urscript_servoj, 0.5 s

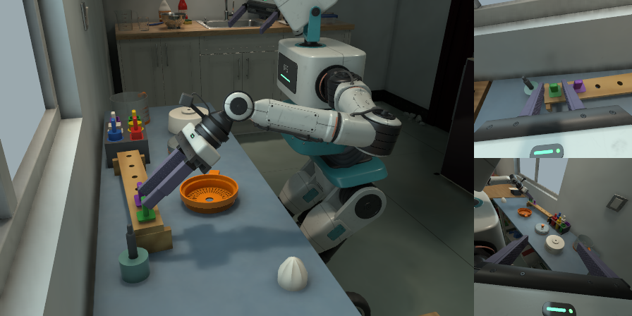R joints 103 126 -40 125 -23 82 -26, 218 -307 338, 64 64 -42, 74 -67 11, 128. L joints 83 81 -70 94 -109 56 25, 599 533 121, 75 12 -65, 15 -99 0, 46. Torso joints 203. Base. Camera 554 1277 546, -17 -89 -43, -98 19 0
servoj([1.7946, 2.2032, -0.6911, 2.1759, -0.4085, 1.4236, -0.4480]) # right
rq_move(0) # right
servoj([1.4415, 1.4221, -1.2285, 1.6380, -1.9099, 0.9847, 0.4347]) # left
rq_move(163) # left
set_torso([0.203])
set_base([0.000, 0.000, 0.0000])

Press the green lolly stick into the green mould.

servoj([1.3909, 1.4074, -1.2520, 1.6177, -1.9388, 0.9152, 0.4588]) # left
rq_move(255) # left
set_base([0.000, 0.000, 0.0001])
